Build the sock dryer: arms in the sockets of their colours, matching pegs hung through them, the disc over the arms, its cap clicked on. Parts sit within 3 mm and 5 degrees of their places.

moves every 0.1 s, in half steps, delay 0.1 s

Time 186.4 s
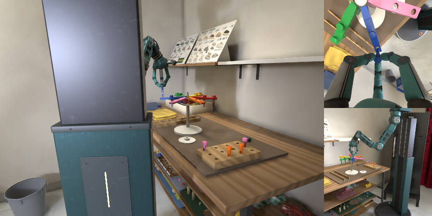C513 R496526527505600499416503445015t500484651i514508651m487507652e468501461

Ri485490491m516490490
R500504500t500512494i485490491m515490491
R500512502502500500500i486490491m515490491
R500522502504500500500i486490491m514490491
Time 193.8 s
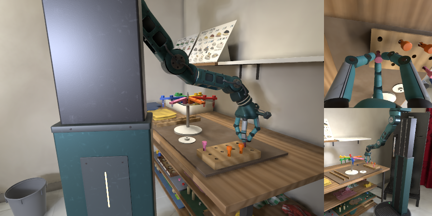C513 R586579444499600500400499503017t500485652i515509652m485509651e509496431

R500478500t500514493i482490490m518490490
R498456502
R494432506500498500500
R485418513500494502500i484491490m516490490
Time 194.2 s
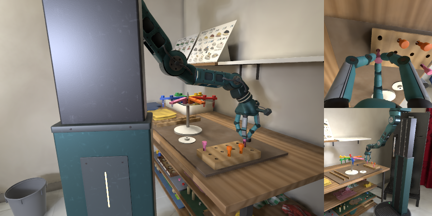C513 R586572445500600500400500503015t500486652i514508652m486508651e505499430

R471414525498490502500t500512494i484491491m516491491
R458418538498486502500
R450422544498486504500
R446426549498486504500
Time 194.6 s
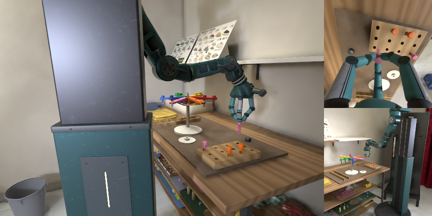C513 R579553451499600499400499495015t500486652i514508652m486508651e498503431

R442428551498486504500
R440432551498484504500
R438436553500484504500i485492491m515491492
R437440555500484504500
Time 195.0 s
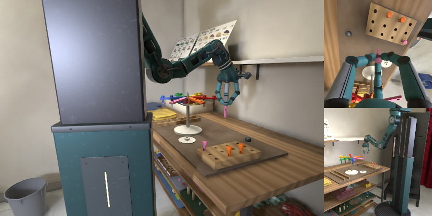C513 R566538462497600497401497483015t500486652i514508652m486508651e494504435

R433444557500484504500
R431448559500484502500
R429454561500484500500
R425462564502484500500
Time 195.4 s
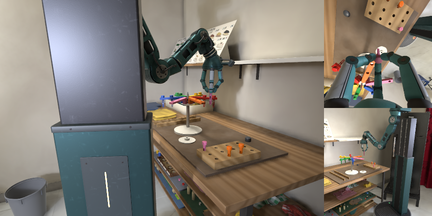C513 R551526474497600497404496471015t500486652i514508651m486508651e490504441

R423470564502482500500t500511495i485492492
R423478566504482500500i485492492
R423488566504484498500t500511494i485492492
R423496566506482498500i486492492m514492492
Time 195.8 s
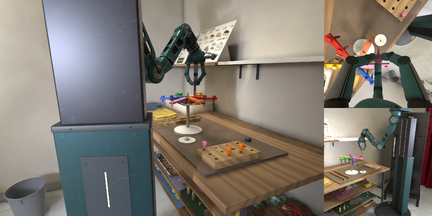C513 R534520489499600499409498459015t500486652i514508652m486508651e483505446

R427506560506482496500
R436518551506482496500
R459526532504488498500
R483526515504492498500t500512494i484492491m516491491
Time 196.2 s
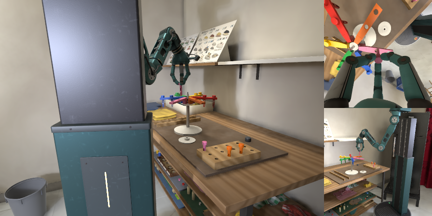C513 R519522501502600502415503447015t500486652i514508652m486508651e476507446

R496516504
R500506500
hold
hold
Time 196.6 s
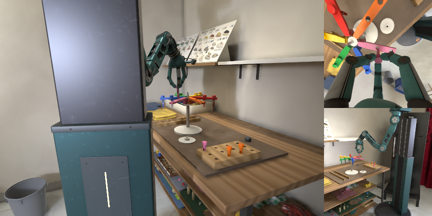C513 R518525502503600504416504445015t500486652i514508652m486508651e475508444

R502504504498500502500
R504508506496500504500
R504518504496500504500
R504528502
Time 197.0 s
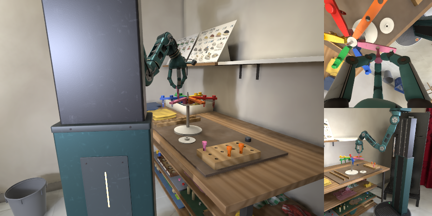C513 R518526502501600502416502445015t500486652i514508652m486508651e476507445

R502538500
R500546500
R500548500502500498500
R500552500
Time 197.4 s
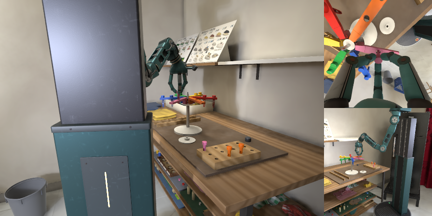C513 R519533503501600502416501445015t500486652i514508651m486508651e474508443

R500550500502500498500i484492491
R500542500504500496500i483492491
R498528500i483492491
Rt500514493i482490489m518489489
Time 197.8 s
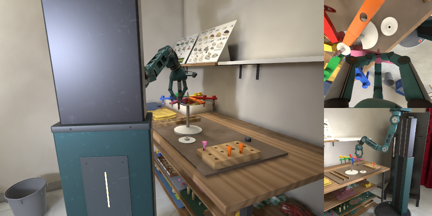C513 R519541503504600505416506445014t500486651i514508651m486508651e471510438

Ri481489489m519489489
R500520500498500502500t500515492i481489488m520489488
hold
hold
